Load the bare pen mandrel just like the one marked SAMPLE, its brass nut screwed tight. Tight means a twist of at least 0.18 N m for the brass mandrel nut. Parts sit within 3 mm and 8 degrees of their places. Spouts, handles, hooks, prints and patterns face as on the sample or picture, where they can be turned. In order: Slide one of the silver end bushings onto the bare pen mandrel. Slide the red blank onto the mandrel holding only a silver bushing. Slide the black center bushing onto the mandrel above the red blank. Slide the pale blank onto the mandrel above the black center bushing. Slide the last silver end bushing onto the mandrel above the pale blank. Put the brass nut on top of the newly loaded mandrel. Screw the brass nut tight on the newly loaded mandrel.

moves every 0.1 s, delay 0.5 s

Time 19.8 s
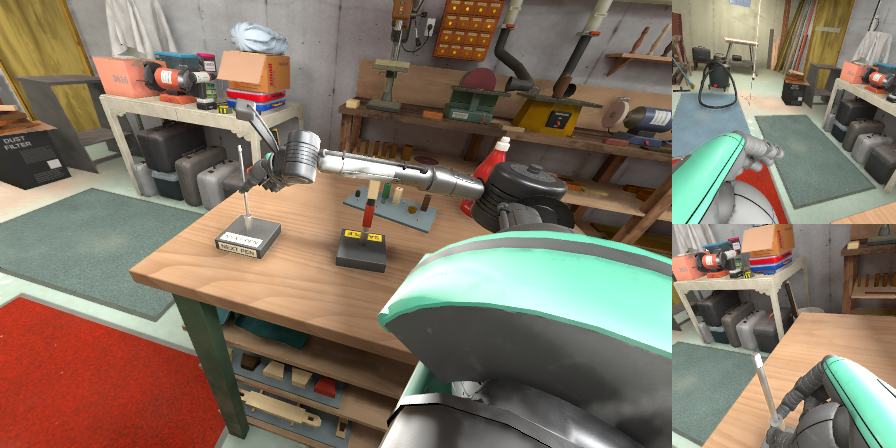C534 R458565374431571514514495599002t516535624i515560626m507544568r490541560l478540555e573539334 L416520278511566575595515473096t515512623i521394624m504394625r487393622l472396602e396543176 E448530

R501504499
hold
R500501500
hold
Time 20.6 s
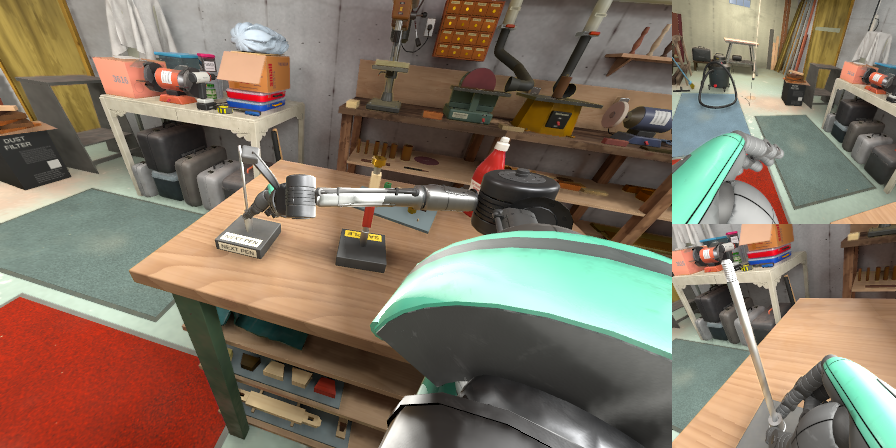C534 R458580374431571514514495599002t516535624i515560626m507544568r490541560l478540555e572541334 L416520278511566575595515473096t515512623i521394624m504394625r487393622l472396602e396543177 E448530

R502498500t500498500i500502500
R506494499t499498500i499502499
R510489498t499497500i499503500
R511483498t499492500i499507500m500500502r500500502l500500502
R509477499m500499503
R509467502500501500500t499494500m500499504
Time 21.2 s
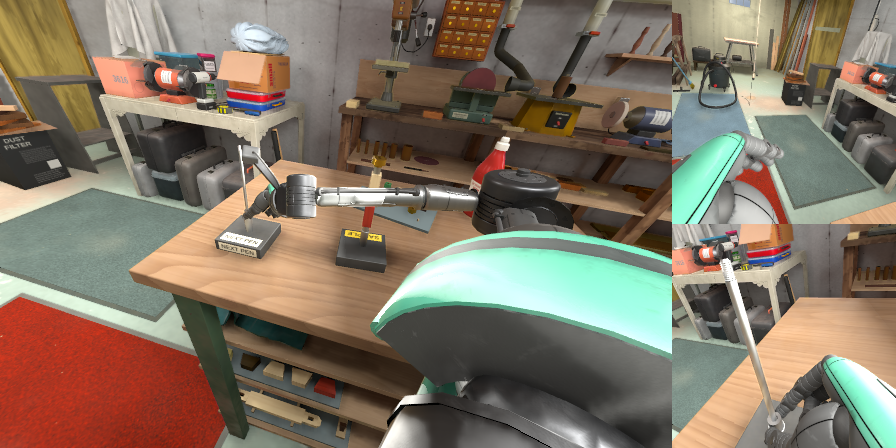C534 R458580374431571514514495599003t517534624i516561626m507544568r490541560l478540555e573540334 L416520278511566575595515473096t515512623i521394624m504394625r487393622l472396602e396543176 E448530

R512459506500502499500m500499503r500500502l500500502
R518455512500502499500m500500502
R525455519499503499500m500501502r500500502
R532461526499504499500r500500502
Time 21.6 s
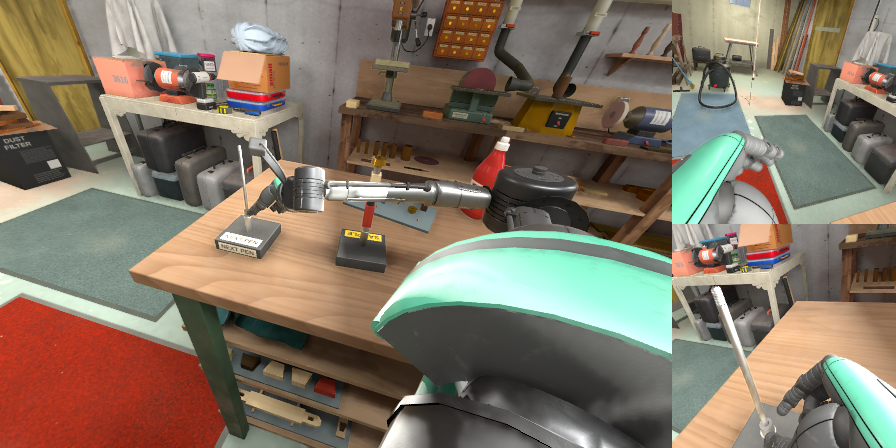C534 R462575373431571514515495599011t516529624i515566626m507544569r490541561l478540556e576538332 L416520278511566575595515473096t515512623i521394624m504394625r487393622l472396602e396543176 E448530

R536468531499504499500l501499501
R539478535499504499500r500499502l501499502
R541485538499504499500l500499501
R541493539499505499500l500500501
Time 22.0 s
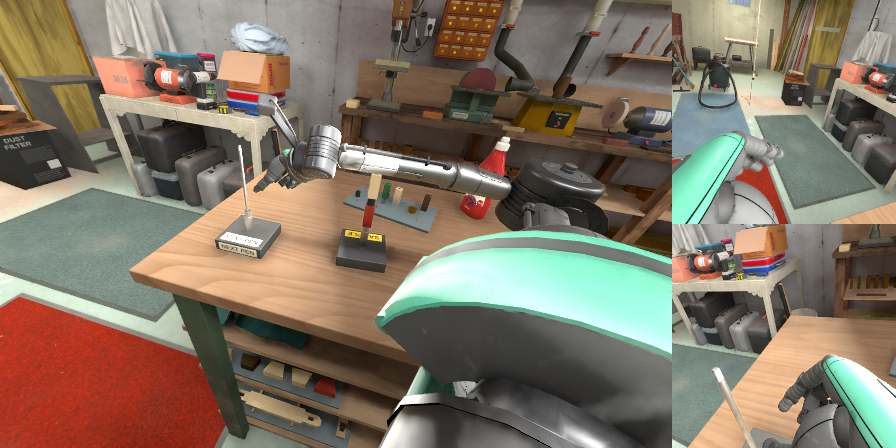C534 R468559377432572515517495598016t515525624i515569626m507543573r490541563l478540558e580535329 L416520278511566575595515473096t515512623i521394624m504394625r487393622l472396602e396543176 E448530

R542498540499505500500e508500492
R542503540499505499500
R541506540499505499500
R540510540499506499500
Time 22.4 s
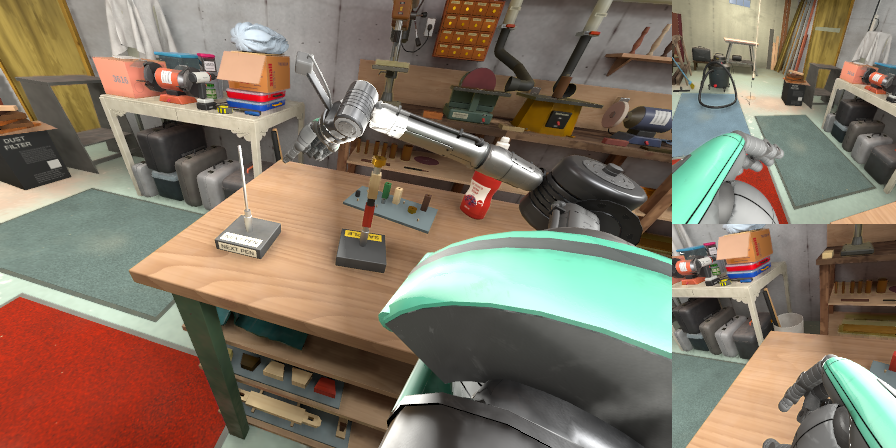C534 R483548390434573517522497597017t515524624i515569626m507544574r490540566l479539559e585532324 L416520278511566575595515473096t515512623i521394624m504394625r487393622l472396602e396543176 E448530

R540512539500506499500
R539515539500505499500
R539518539499505499500
R538520539499505499500
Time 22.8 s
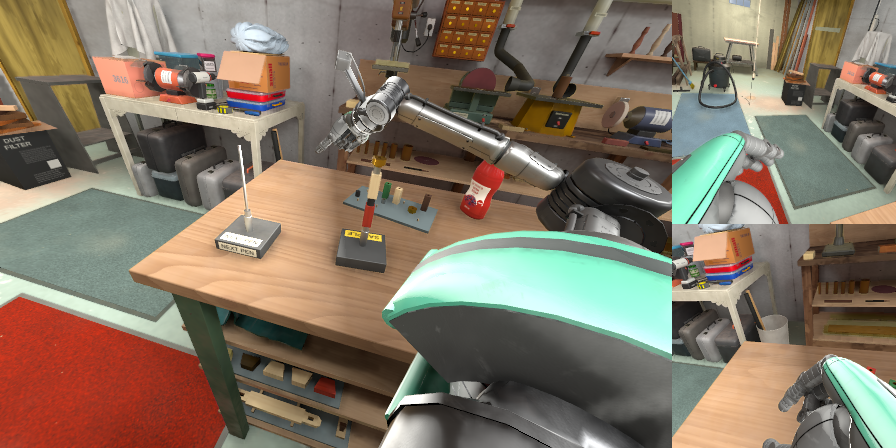C534 R500547406436574520529499596017t515524624i515569626m507544574r490540566l479539560e589532321 L416520278511566575595515473096t515512623i521394624m504394625r487393622l472396602e396543176 E448530

R538521538499505499500
R537524537499505499500
R536526537500505499500
R534529536500504499500
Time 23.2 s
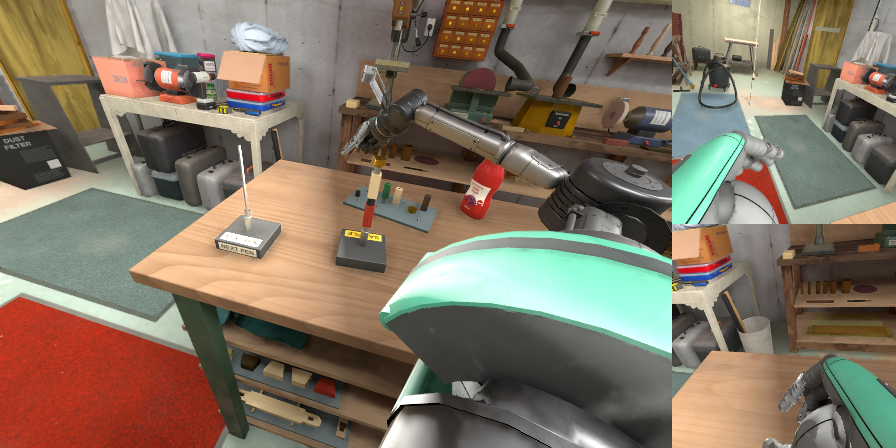C534 R514552420438575523534499594017t515524624i515569626m507544574r490540566l479539560e589531321 L416520278511566575595515473096t515512623i521394624m504394625r487393622l472396602e396543176 E448530

R532531534499504499500
R527531529
R521530522500502500500
R513525514
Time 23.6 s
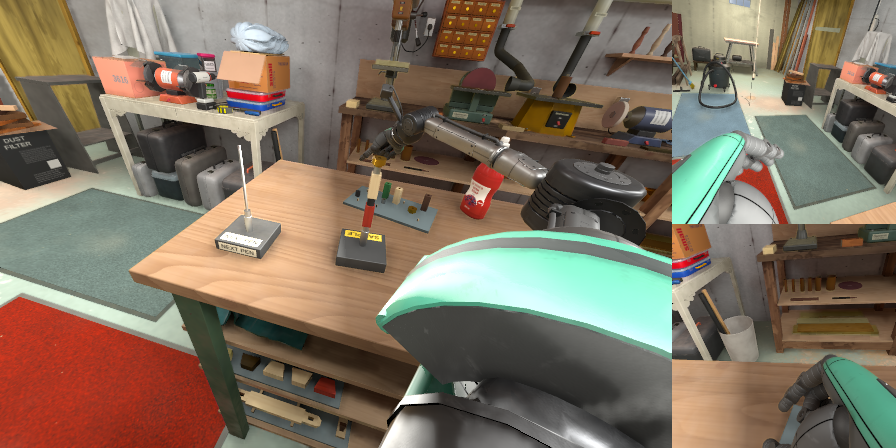C534 R531562438441576525541501591017t515524624i515569626m507544574r490540566l479539560e586533324 L416520278511566575595515473096t515512623i521394624m504394625r487393622l472396602e396543176 E448530

R506518507
R502510502500501499500
hold
hold
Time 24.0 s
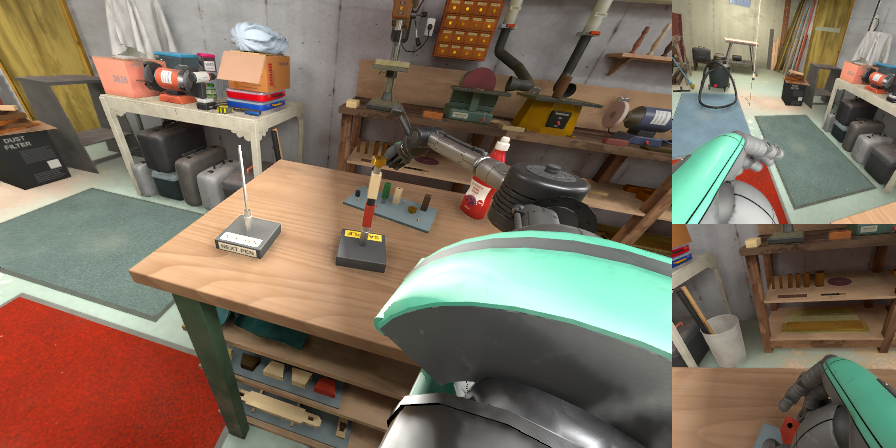C534 R543574451442577527544502590017t515524624i515569626m507544574r490540566l479539560e577537331 L416520278511566575595515473096t515512623i521394624m504394625r487393622l472396602e396543176 E448530

R500499500
hold
R500503501
R500510501
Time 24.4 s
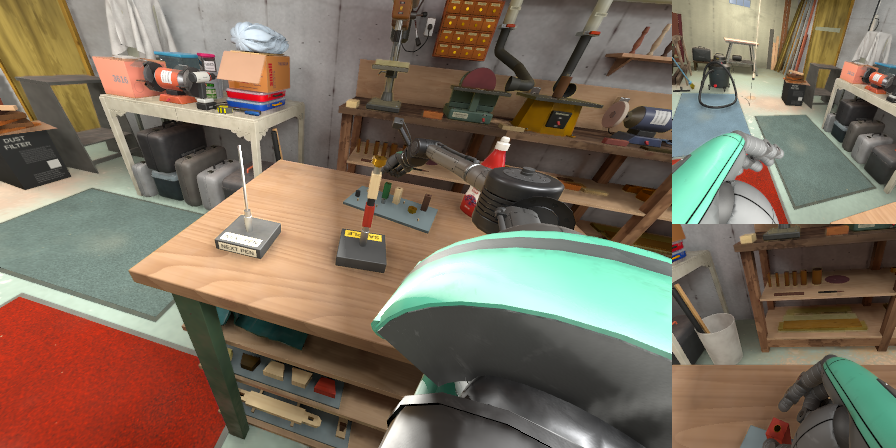C534 R546581453443577527545502589017t515524624i515569626m507544574r490540566l479539560e573540333 L416520278511566575595515473096t515512623i521394624m504394625r487393622l472396602e396542176 E448530

R500515501
R499515500
R500510500
hold
hold
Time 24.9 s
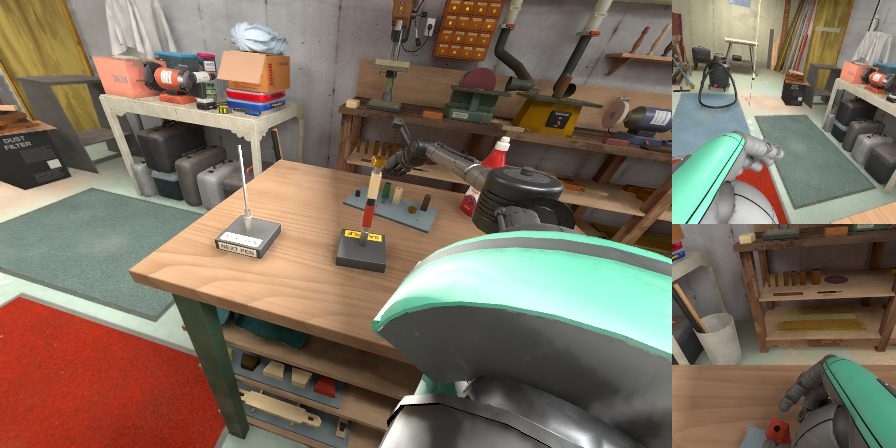C534 R546581454443577528545501589017t515524624i515569626m507544574r490540566l479539560e573540334 L416520278511566575595515473096t515512623i521394624m504394625r487393622l472396602e396543176 E448530

hold
hold
Rt500503500i500496500
Rt500505500i501494500
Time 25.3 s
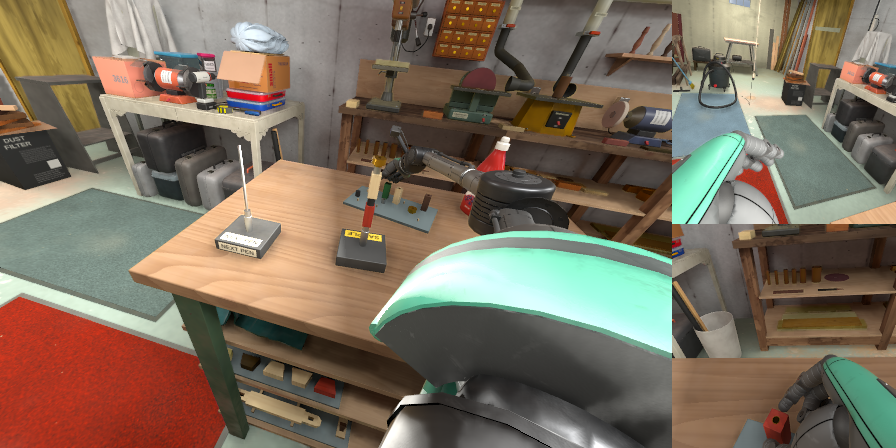C534 R546587454443577527545502589017t515524624i515569626m507544574r490540566l479539560e572541334 L416520278511566575595515473096t515512623i521394624m504394625r487393622l472396602e396543176 E448530

Ri501494500
Rt500504500i501494500
Rt500504500i500494500
Rt500504500i500494500
Rt500503499i500495498r500500499l500500499
